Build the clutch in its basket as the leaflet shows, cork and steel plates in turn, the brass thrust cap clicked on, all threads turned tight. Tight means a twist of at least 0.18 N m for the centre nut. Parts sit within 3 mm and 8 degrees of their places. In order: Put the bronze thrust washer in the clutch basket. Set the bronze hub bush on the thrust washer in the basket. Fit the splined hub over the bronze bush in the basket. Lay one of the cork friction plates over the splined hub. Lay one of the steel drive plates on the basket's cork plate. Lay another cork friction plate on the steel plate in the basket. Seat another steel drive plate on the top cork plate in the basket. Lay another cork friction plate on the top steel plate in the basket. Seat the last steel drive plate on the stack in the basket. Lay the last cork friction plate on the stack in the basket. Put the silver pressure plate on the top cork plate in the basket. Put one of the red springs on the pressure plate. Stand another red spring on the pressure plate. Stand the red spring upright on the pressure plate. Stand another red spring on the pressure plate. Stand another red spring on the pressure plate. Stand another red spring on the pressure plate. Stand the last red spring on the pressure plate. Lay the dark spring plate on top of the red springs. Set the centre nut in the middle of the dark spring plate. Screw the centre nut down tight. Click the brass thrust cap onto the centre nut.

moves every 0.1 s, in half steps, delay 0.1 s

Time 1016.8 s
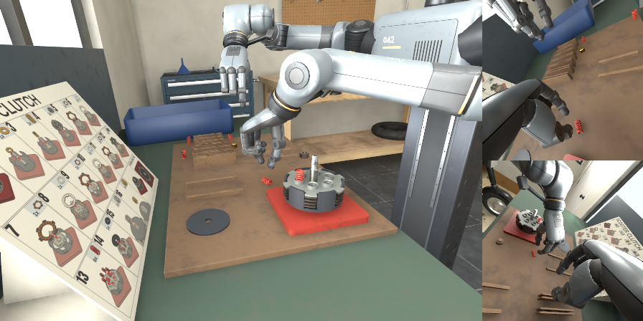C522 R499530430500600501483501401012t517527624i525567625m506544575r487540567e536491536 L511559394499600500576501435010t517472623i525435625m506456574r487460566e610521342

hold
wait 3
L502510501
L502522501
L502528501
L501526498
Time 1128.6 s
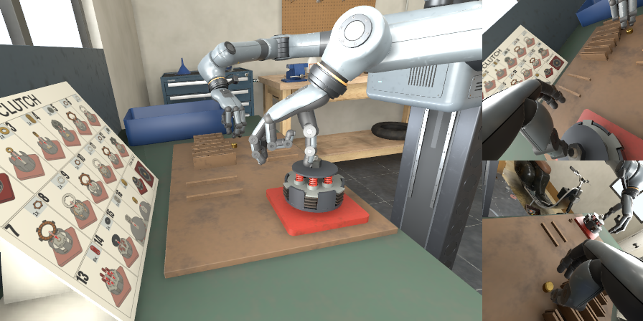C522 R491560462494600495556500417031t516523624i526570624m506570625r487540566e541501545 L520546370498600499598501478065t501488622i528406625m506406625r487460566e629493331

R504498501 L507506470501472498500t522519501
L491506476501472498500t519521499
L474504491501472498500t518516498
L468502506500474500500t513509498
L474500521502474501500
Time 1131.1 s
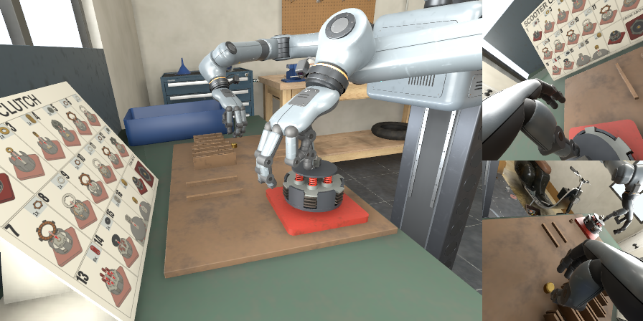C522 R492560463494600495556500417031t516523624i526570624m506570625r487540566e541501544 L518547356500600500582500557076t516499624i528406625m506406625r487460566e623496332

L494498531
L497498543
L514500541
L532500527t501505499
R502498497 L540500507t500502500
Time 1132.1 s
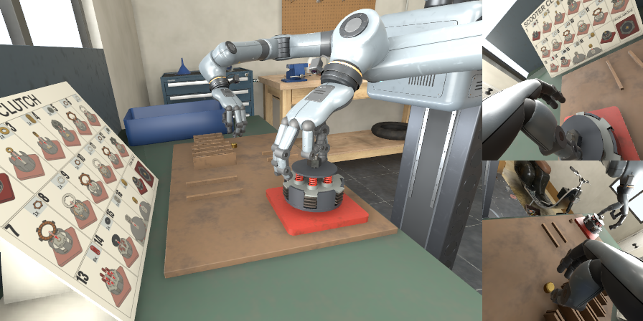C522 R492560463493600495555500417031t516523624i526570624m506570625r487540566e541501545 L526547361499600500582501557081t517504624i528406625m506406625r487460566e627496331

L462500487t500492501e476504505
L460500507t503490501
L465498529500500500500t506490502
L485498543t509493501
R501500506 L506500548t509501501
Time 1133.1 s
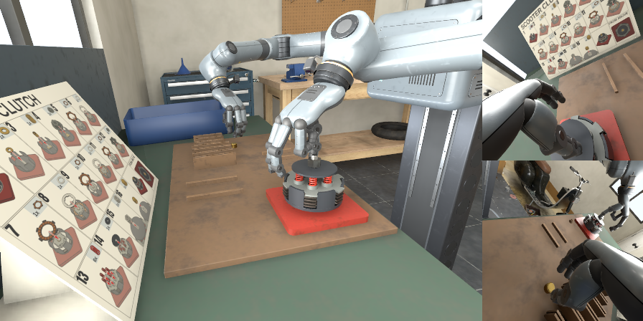C522 R492560463493600495555500417031t516523624i526570624m506570625r487540566e541500545 L524547365499600500583501556076t520499624i528406625m506406625r487460566e624496332

L491500466t497499500
L475500473500502500500t497496500
L462498487t498492501
L461498505t501489501
L467498527t506489502e464502511
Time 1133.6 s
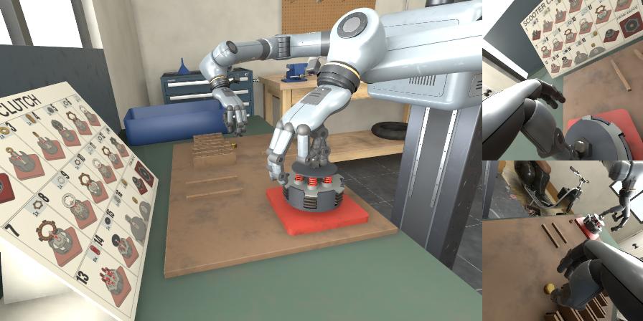C522 R493560462493600495556500417031t516523624i526570624m506570625r487540566e541500545 L522547357500600500583500556085t511508622i528406625m506406625r487460566e626496331

L484500541t509491502e472500511
R498502506 L502500550t514494502
R500500507 L520502543t514503501
L534500518t508509500
L536498492t501508500
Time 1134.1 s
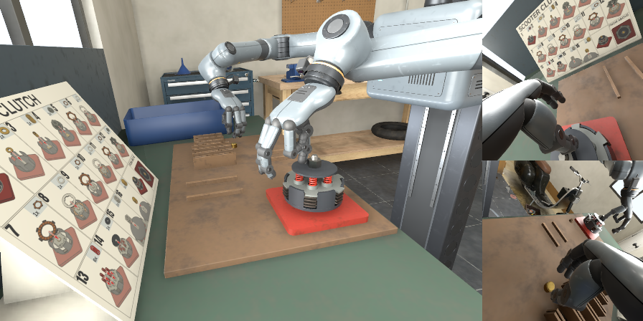C522 R492560463494600495555500417031t516523624i526570624m506570625r487540566e541500545 L520547365500600500583500555069t519492624i528406625m506406625r487460566e621497333

R502498494 L527500471t497506500
L508502463t495504500
R498502499 L489500464t494501500
R498502499 L475500473t494497500
L462500487t496492501
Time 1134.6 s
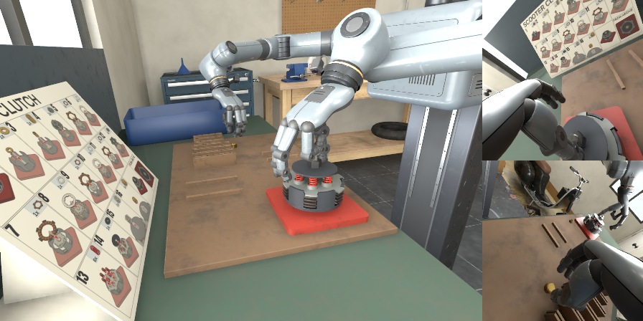C522 R492560463493600495555500417031t516523624i526570624m506570625r487540566e541500545 L525547360500600500583500556085t518508623i528406625m506406625r487460566e627495331

L458500506t500489501
L457500530t505487502
R498502503 L468500539t509490502e462504511
R498500506 L481500531t512493502
R500500507 L493498512t508501501
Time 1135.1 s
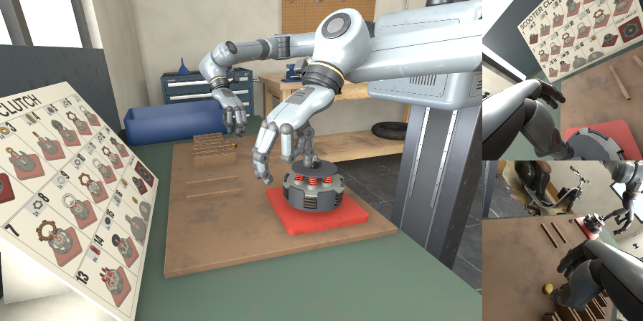C522 R492560462493600495556500417031t516523624i526570624m506570625r487540566e541500544 L517547361500600500584500555073t511496623i528406625m506406625r487460566e620497333

Lt502504500
R504498495 L504500495t501505500
Lt499504500
hold
R499500502 L510500507
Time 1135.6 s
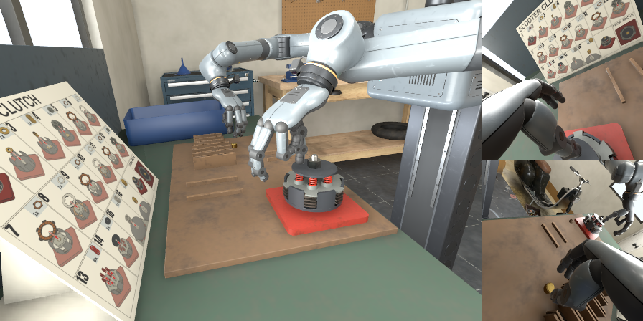C522 R492560462493600495555500417031t516523624i526570624m506570625r487540566e541500545 L516547362500600500583500556077t517500624i528406625m506406625r487460566e618497334

L529502517
L543502513
L542500497
L533498480
L523500467t497501499
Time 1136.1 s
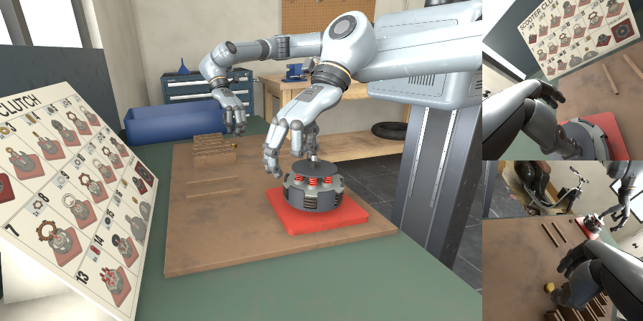C522 R492560463494600495555500417031t516523624i526570624m506570625r487540566e541500545 L523547364499600500583501556077t519500624i528406625m506406625r487460566e624497332

L507500460t496499499
L489500462
L473500477t498496500
L465500493t500498500
L463500512500498500500e464504508
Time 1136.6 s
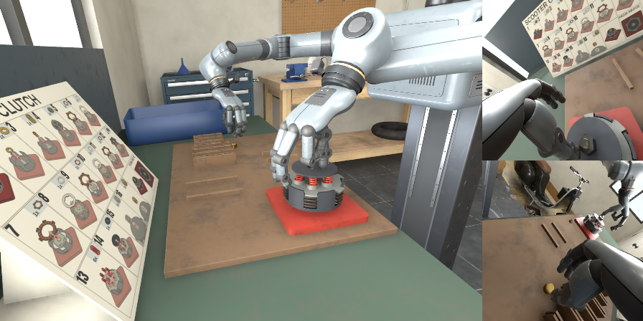C522 R492560462493600495556500417031t516523624i526570624m506570625r487540566e541500544 L524547356500600500583500556078t515501623i528406625m506406625r487460566e628496331

L468500526t502499501e459502514
L477498530t504501501
Lt505503501
L498498506t502502500
hold
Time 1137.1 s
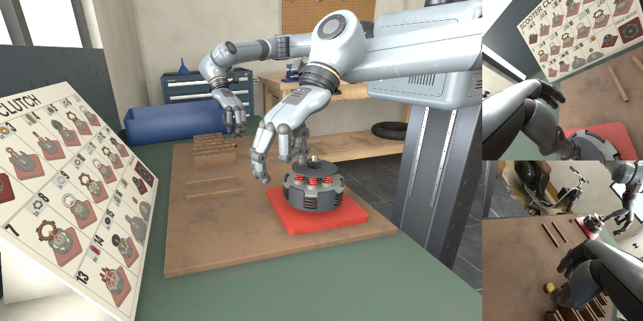C522 R492560463494600495555500417031t516523624i526570624m506570625r487540566e541500544 L516547361500600500583500556077t517500624i528406625m506406625r487460566e620497333

hold
hold
Lt499500500
L502500504
L507500508
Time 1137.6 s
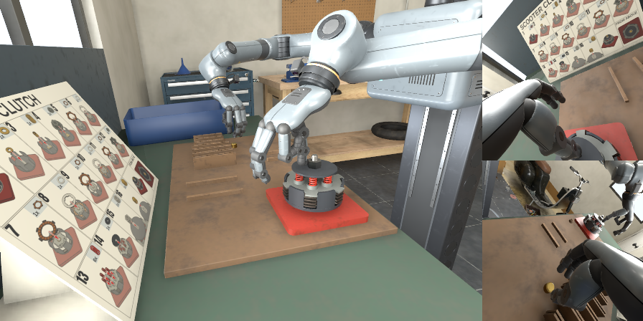C522 R492560463493600495555500417031t516523624i526570624m506570625r487540566e541500545 L516547361500600500583500556078t517500624i528406625m506406625r487460566e619497333

L508500509
L510500507t500501500
L510500507t500503499
L512500507t500505499
L514500505t499507499
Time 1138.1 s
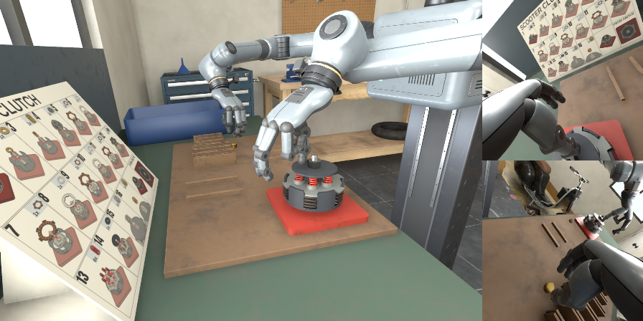C522 R492560463494600495555500417031t516523624i526570624m506570625r487540566e541500545 L518547363500600500583500556073t518496624i528406625m506406625r487460566e620497333

L513500502
L513500502t497507499
L514500501t496507499
L514500498t495507499
L515500497
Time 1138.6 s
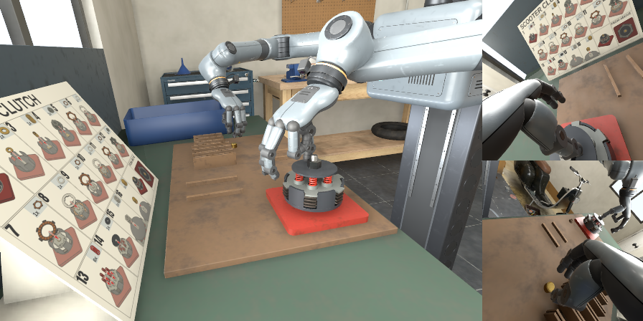C522 R492560463494600495555500417031t516523624i526570624m506570625r487540566e541500545 L521547364500600500582500557077t520500624i528406625m506406625r487460566e622497332

L515500494t494503499
L512500491
L510500490t495499499
L508498489t497497500
L507498488t498495500
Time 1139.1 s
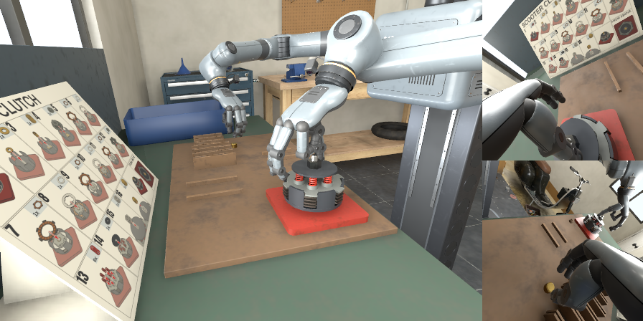C522 R492560463493600495555500417031t516523624i526570624m506570625r487540566e541500545 L524547363500600500582500557084t515507623i528406625m506406625r487460566e625496332

L503500490t500494500
L501500488t501494501
L500500487t502495501
L498500486t502495501
L495500486t502494501
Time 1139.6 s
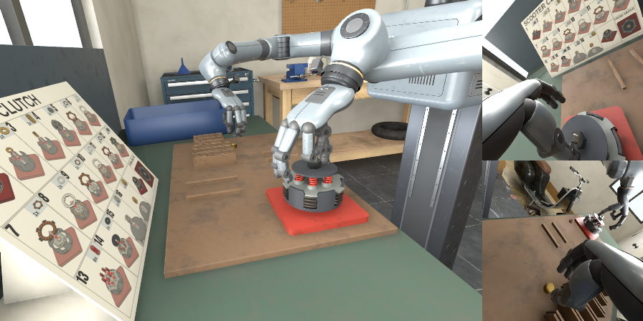C522 R492560463493600495556500417031t516523624i526570624m506570625r487540566e541500544 L525547360500600500583500556081t514504623i528406625m506406625r487460566e628496331

L492500487t502493501
L490500490t503493501
L489500494t503493501
L488500496t503493501
L486498495t504493501
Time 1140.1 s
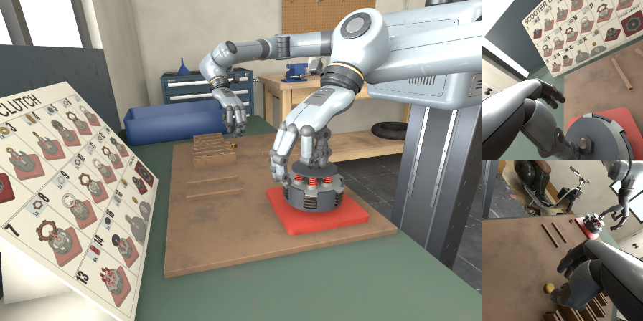C522 R492560462493600495556500417031t516523624i526570624m506570625r487540566e541500544 L524547357500600500583500556079t515502623i528406625m506406625r487460566e628496331

L486498499
L486498502t504496501
L486500505t503500501
L487500508t504500501
L487498510t505500501
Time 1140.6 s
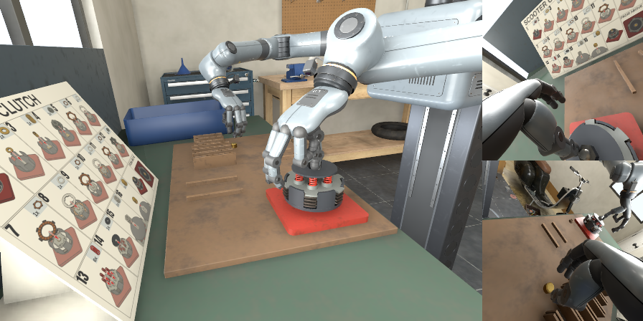C522 R492560462493600495555500417031t516523624i526570624m506570625r487540566e541500544 L521547356500600500583500556075t515497624i528406625m506406625r487460566e625496331

L488498513
L486498515t508500500
L489498517
L493498520t510501500
L499500502500500500500
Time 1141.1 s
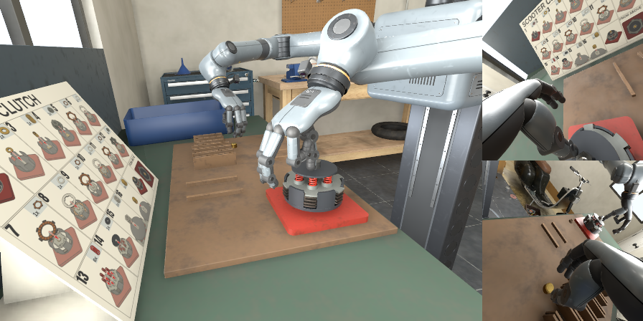C522 R492560462493600495556500417031t516523624i526570624m506570625r487540566e541500544 L519547357500600500583500556075t512498624i528406625m506406625r487460566e623497332

Lt512502500
Lt511502500
Lt504503500
Lt501504500
R502498497 L504498498500498500500
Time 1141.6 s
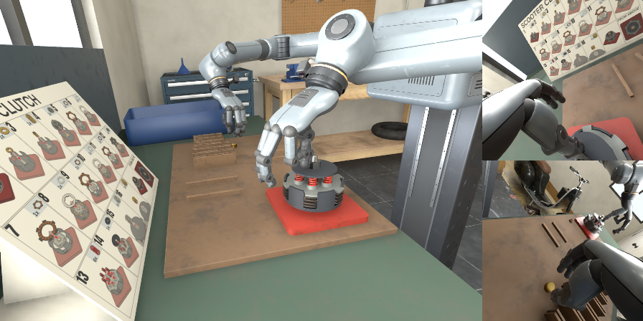C522 R492560463494600495555500417031t516523624i526570624m506570625r487540566e541500545 L518547357500600499583500555076t524498624i528406625m506406625r487460566e623497332

L501498498t498504499
R500500500 L493498502502498501500t497505499
R500500500 L482498507t496505499
L483498515502490501500t495504499
L493498525500480500500t495500500
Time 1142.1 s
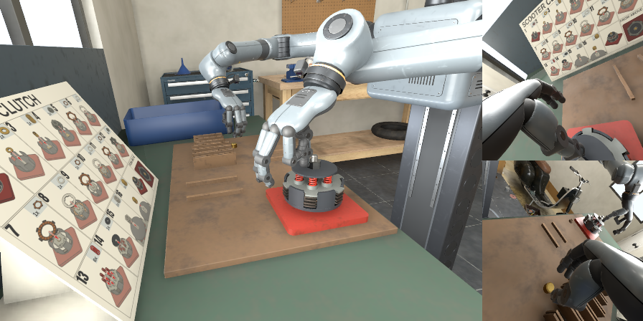C522 R492560462493600495555500417031t516523624i526570624m506570625r487540566e541500544 L517547357500600500582500557079t522502623i528406625m506406625r487460566e621497333

L508498529500474500500t497498500
L520498530500472500500
L533500525500472500500
L543500520500472500500
L555500514500474500500t499499500
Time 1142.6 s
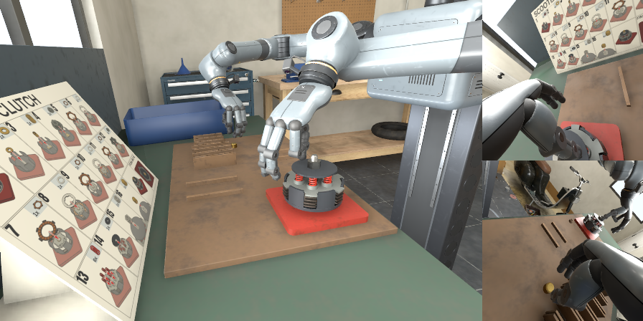C522 R492560462493600495555500417031t516523624i526570624m506570625r487540566e541500544 L520547365500600501567500574079t517501623i528406625m506406625r487460566e616499335

R500500503 L562500512498474499500e515494494
L545500507498482499500
L519500502
hold
L498500499501500498500
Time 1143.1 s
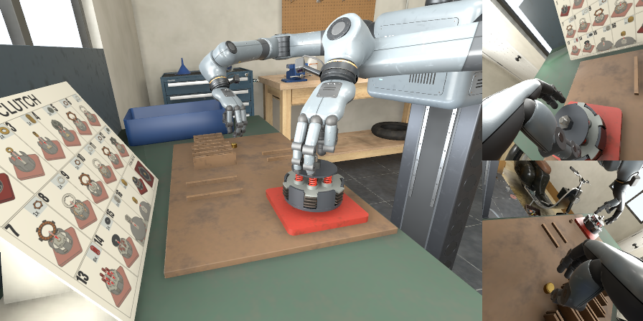C522 R492560463493600495555500417031t516523624i526570624m506570625r487540566e541500544 L531547367499600500553500585078t517500623i528406625m506406625r487460566e619499334

hold
Lt500497500i500502500m500501500
L502500501500504500500t500491500i499507500m500507500
L500502503500508500500t500487500i499512500m500512500
L500502500501510498500t500487500i499512500m500512500
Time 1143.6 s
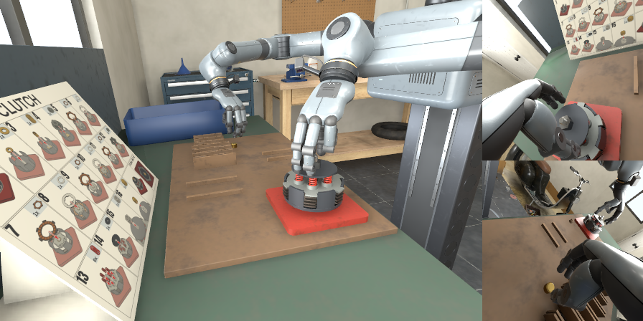C522 R492560463493600495555500417031t516523624i526570624m506570625r487540566e541500544 L531547367500600501554500584073t517497623i528409625m506408625r487460566e619499333

L500500500500510500500t500488500i499512500m500512500
L500498500500510500500t500490500i499512500m500512500
L500500500500510500500t500491500i499512500m500513500
L500500500500508500500t500491500i499512500m500513500
L500500500500508500500t500491500i499512500m500512500
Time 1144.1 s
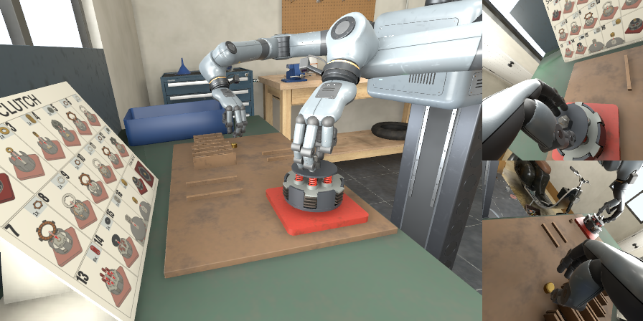C522 R492560463493600495555500417031t516523624i526570624m506570625r487540566e541500544 L531547368500600501561499579035t517480623i526428625m506428625r487460566e621498333

L500498500500510500500t500491500i499506499m500506499
L501498498500510500500t500496500m500502499
L503500500500510500500t501493497i500504498m500505497r500500499
L502500501500510500500t502485494i499509497m500509496r500500497
L500500500500510500500t502480492i499512496m500511495
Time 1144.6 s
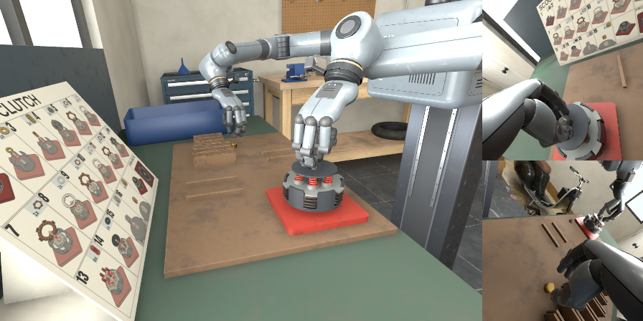C522 R492560463493600495555500417031t516523624i526570624m506570625r487540566e541500545 L531547367500600500568499573018t517472624i525437624m506437624r487460566e623498332

L500498500500510500500t502481494m500510496r500500497
L502498501500510500500t502480494i499512497m500510497r500500497
L500498503500510500500t502479493i499513496m500510496
L500498503500510500500t502476491i499514495m500512495r500500497
L500500503502510501500t502473490i499516494m500513494
